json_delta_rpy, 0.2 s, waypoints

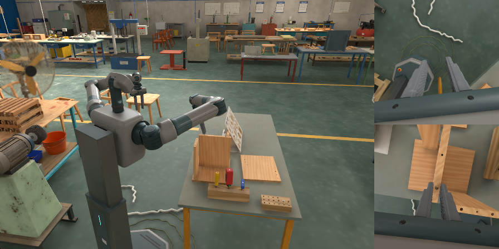R 675 -148 329, 13 -22 -97, -86 -51 0, 16. L 557 419 416, 0 0 -100, 96 -26 0, 42. Base. Camera -733 -1131 1220, 70 57 -44, 63 -78 -1

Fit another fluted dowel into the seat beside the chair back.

{"right": {"position": {"x": -0.2, "y": 0.2, "z": 7.0}}, "left": {"position": {"x": 0.1, "y": 0.0, "z": -0.3}}, "base": {"forward": -0.1, "left": 0.0, "turn_left": 0.0}}
